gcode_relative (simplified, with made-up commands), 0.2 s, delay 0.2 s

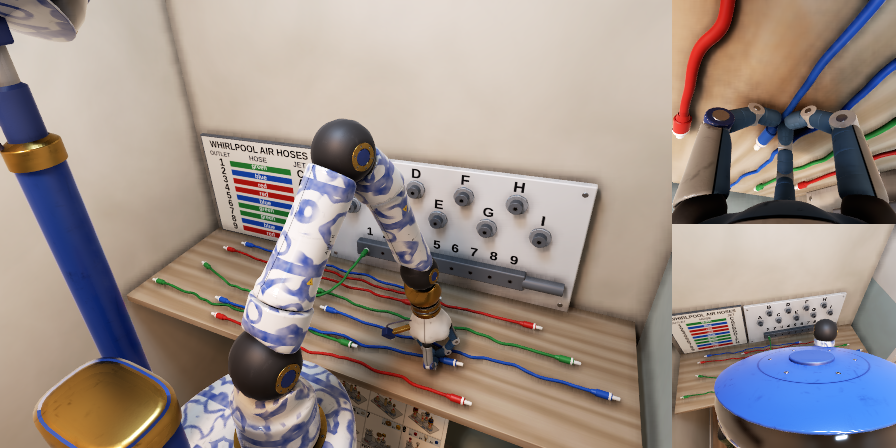R 411 -159 882, 10 -14 -99, 99 14 8, 2, tips 0 -12 134, 6 6 133, -5 5 132. Base. Camera -286 -366 1655, 73 46 -50, 50 -87 -7

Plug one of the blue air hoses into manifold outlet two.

G91 G1 X3.9 Y7.9 Z17.6 A0.0 B0.2 C2.3 S0.0
M100 (index) 0.0 -1.0 0.0
